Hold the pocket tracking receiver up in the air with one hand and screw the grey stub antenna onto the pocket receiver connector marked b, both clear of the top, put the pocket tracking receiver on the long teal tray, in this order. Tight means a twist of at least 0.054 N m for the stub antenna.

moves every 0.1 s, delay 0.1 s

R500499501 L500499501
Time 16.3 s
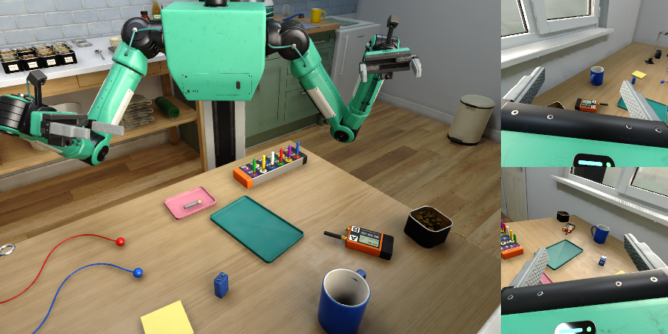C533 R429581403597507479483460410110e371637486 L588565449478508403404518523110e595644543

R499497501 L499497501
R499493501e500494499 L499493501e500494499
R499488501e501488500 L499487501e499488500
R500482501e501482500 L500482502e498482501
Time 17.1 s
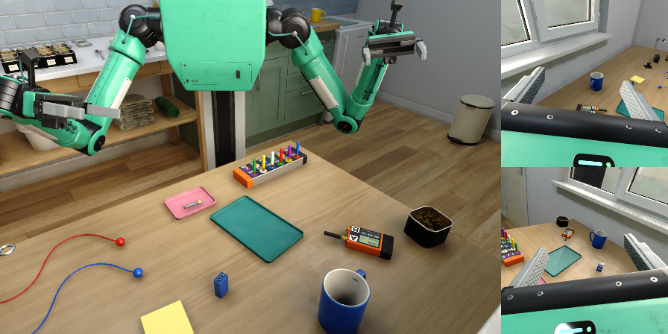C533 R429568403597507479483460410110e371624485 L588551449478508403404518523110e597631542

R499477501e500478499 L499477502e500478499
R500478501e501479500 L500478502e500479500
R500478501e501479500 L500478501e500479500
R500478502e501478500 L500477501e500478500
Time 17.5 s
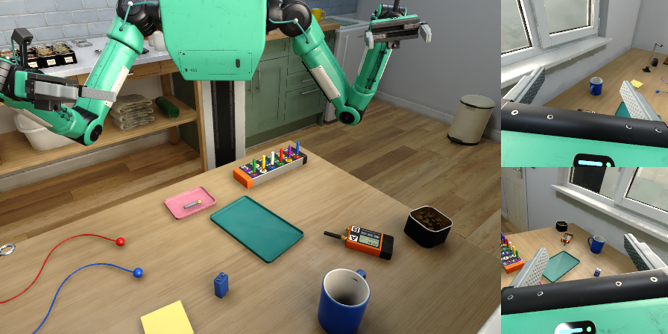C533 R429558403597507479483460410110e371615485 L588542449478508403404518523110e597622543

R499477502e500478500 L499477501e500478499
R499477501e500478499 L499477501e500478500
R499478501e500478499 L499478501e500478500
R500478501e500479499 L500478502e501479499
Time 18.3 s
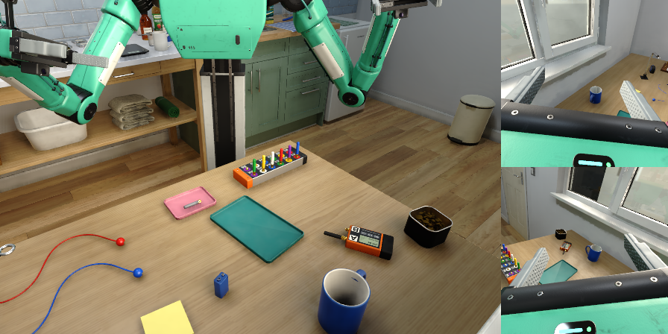C533 R429540403597507479483460410110e371597485 L588524449478508403404518523110e597604543

R500480502e501480500 L499480502e498481501
R500486501e501483502 L500486502e494485503
R500492501e501490502 L500492501e495491502
hold
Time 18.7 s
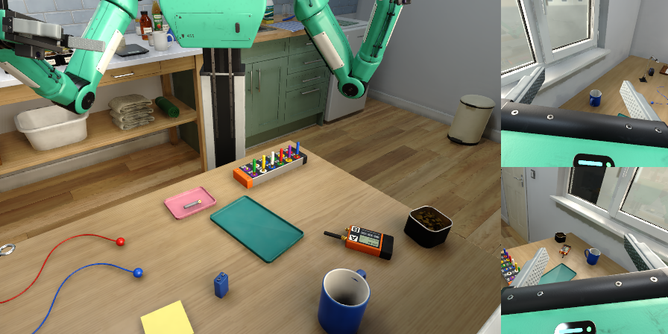C533 R429534403597507479483460410110e371590486 L588518449478508403404518523110e595598544

L499498501
hold
hold
hold
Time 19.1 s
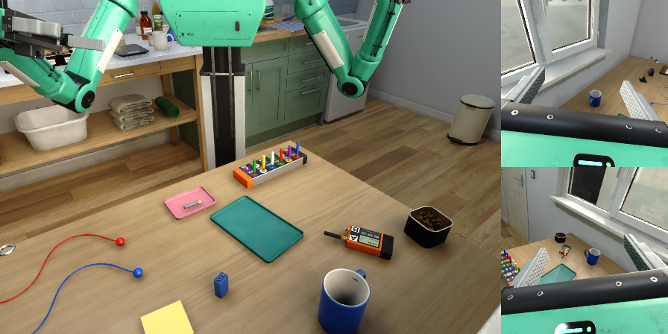C533 R429534403597507479483460410110e371590486 L588518449478508403404518523110e595598543

L495503497501500499460
L489509491502501499460
R499499501 L479518482504501498460
L471525475506501497460
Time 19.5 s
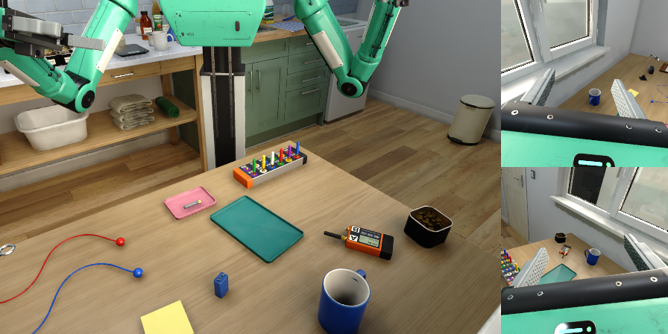C533 R429534403597507479483460410110e371590486 L583522445477511403405518525064e595598543

L466530469507502496460
L464532468507502495478
L461534471508502495500
L459534475509503495500
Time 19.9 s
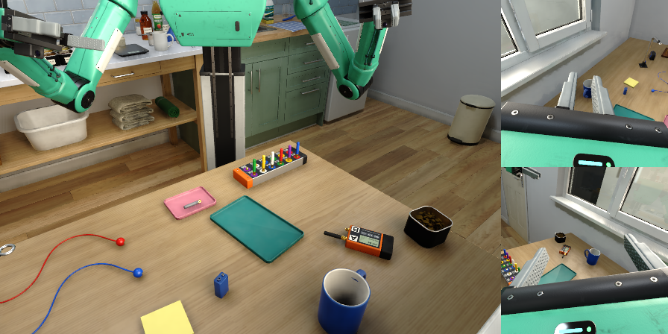C533 R429534403597507479483460410110e371590486 L569536431476523406407522529022e594598538

L456535483511504494500
L454536491512504493500
L452537497513505493500
L451537500514505493500e490503475
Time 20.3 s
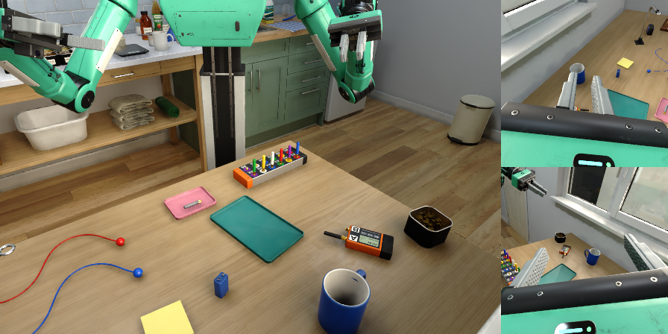C533 R429534403597507479483460410110e371590486 L550552426474540412411525538022e593598530

L450538501514505493500e486504471
L450537501514506493500e483505470
L451537502514506493500e480505470
L450537503514506493500e476505470
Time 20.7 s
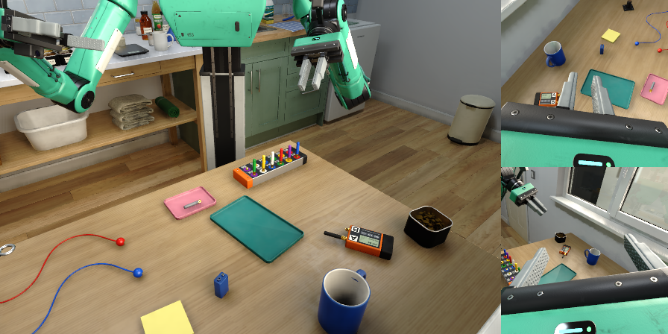C533 R429534403597507479483460410110e371590486 L529568425473560424417525549022e586601518

L450537503514507494500e472506472
L451536502514507494500e469505472
L450536502514507494500e481497468
L450535503514507494500e495485462
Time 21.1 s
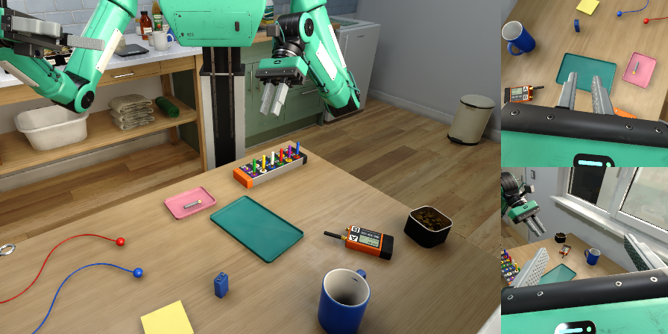C533 R428534403597507479483460410110e371590486 L508584426473576441424521561022e576602506

L452535503514507494500e498480459
L453536503514507495500e493480459
L452536503514508495500e483486462
L453535503514508496500e478486464
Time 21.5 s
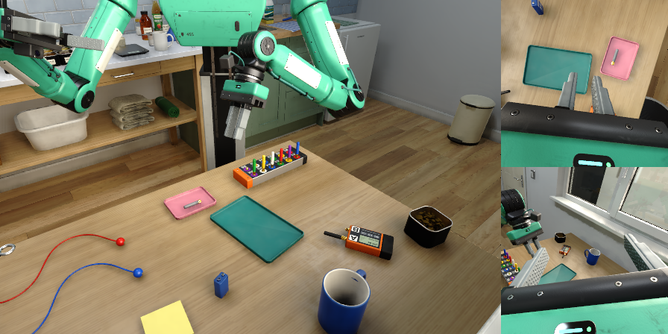C533 R428534403597507479483460410110e371590486 L489600426476588460432514572022e572595489

L455535503513507496500e472491472
L462534503512506497500
L473535503510505498500
L483535501507504499500
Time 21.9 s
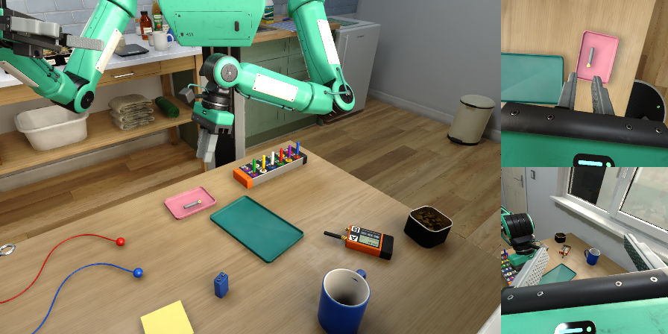C533 R428534403597507479483460410110e371590486 L472615426478595478439504579022e561593481

L492535500505503499500
L496531500503502499500
L499523501502501500500
L500514501
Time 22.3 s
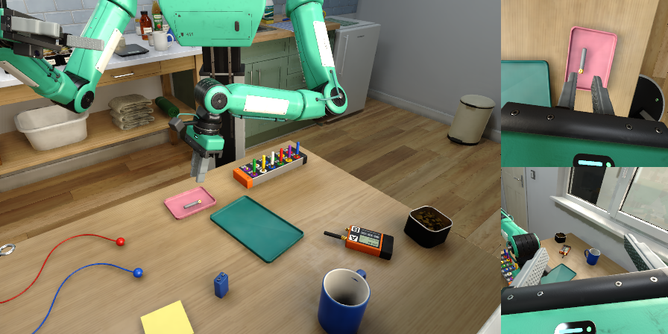C533 R428534403597507479483460410110e371590486 L470629426479597484442500581022e558595482

L501506501
L501502501500500500500
hold
hold
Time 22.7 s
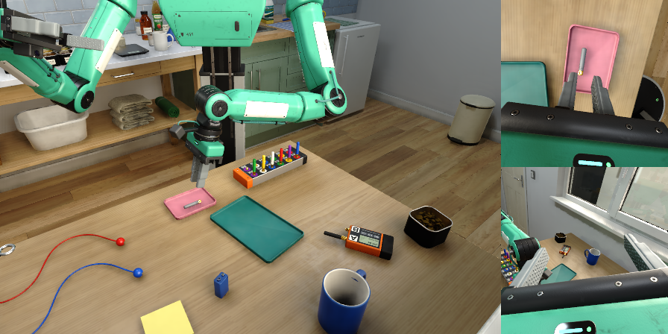C533 R428534403597507479483460410110e371590486 L470631426479597485442500581022e558595483

hold
hold
L501498501
hold
L501498501
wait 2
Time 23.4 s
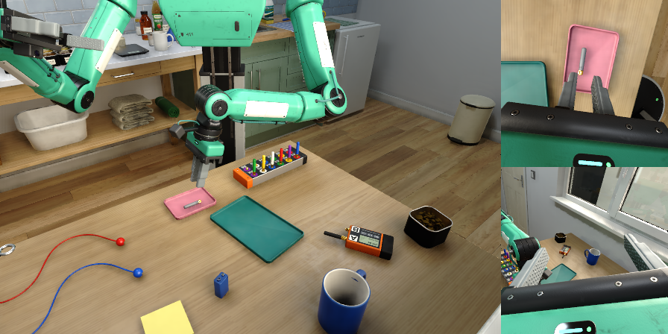C533 R428534403597507479483460410110e371590486 L470630426479597485442500581022e558595483

L501499501
L502503501
L502509501
L503517500500499500500
L503524499500498500500e497507508
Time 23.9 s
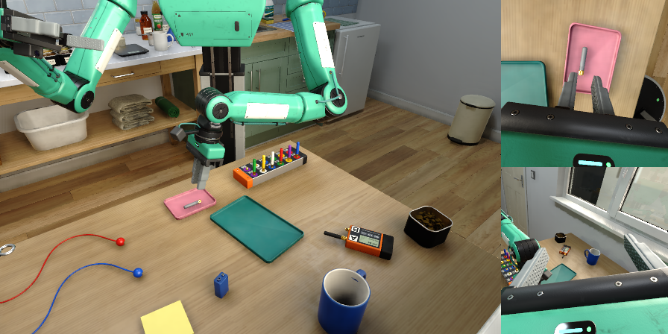C533 R428534403597507479483460410110e371590486 L470634426479597485441500581022e559596484

L502526498
L499522498
L498515499
L498508500
